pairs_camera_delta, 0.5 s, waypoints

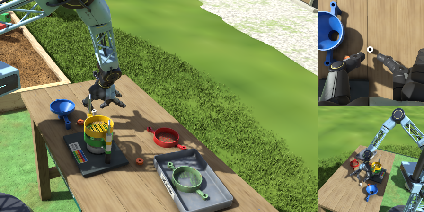R -293 1 1509, -33 54 77, 85 -18 49, 32, tips 0 -29 176, 30 125 157, 0 27 178, -30 123 158. Base. Camera 1652, 12 -85 -52

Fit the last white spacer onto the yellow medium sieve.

position x=-16 y=+0 z=+21 rotation rx=+0.2 ry=+0.3 rz=-0.1 grip=+1 thumb thumb_x=+0 thumb_y=+0 thumb_z=+0 index index_x=+0 index_y=+0 index_z=+0 middle middle_x=+0 middle_y=+0 middle_z=+0 ring ring_x=+0 ring_y=+2 ring_z=-2 | base forward=+0 left=+0 turn_left=+0.0
